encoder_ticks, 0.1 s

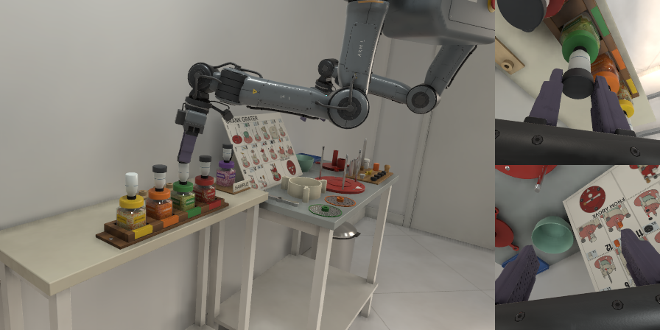R joints 17 0 -24 92 2 -93 22, 546 -85 1051, 28 0 -96, 0 100 0, 94. L joints -5 0 53 105 -13 -91 32, 274 587 989, 6 20 -98, -95 31 0, 34. Torso joints 645. Base. Camera -638 964 1220, 82 -52 -24, -52 -85 7
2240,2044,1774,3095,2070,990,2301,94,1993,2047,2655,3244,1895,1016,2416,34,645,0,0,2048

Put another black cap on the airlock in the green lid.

2240,2044,1773,3095,2070,990,2301,94,1993,2047,2655,3243,1894,1017,2416,1,645,0,0,2048
